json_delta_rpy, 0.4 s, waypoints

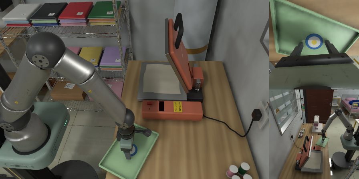R 465 23 802, 0 0 -100, 0 -100 0, 80. Camera 593 -431 1644, -12 70 -71, 99 10 -7

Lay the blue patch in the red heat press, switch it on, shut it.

{"arm": {"position": {"x": 0.7, "y": -0.1, "z": -10.3}, "rotation": {"roll": 0.0, "pitch": -0.1, "yaw": 0.0}}}
